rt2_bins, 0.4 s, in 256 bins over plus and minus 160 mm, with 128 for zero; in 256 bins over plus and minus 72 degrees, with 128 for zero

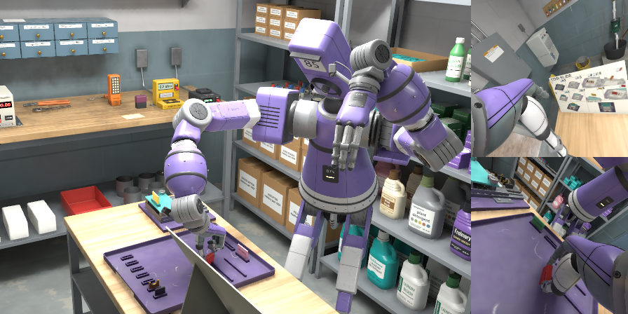R 435 -252 29, 0 0 -100, -96 28 0, 17, tips 13 24 124, 17 69 125, 6 43 68, -10 40 61. L 569 123 454, 0 0 -100, -100 0 0, 96, tips 15 12 123, 21 -106 124, 4 -106 125, -13 -107 122. Base. Camera 1639 302 834, -87 -35 -35, -39 92 4

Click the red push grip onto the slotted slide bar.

0 128 128 134 128 128 128 248 130 129 128 128 128 129 128 128 125 128 129 125 128 128 128 128 128 128 0 128 128 128 128 128 128 128 128 128 128 128 128 128 128 128
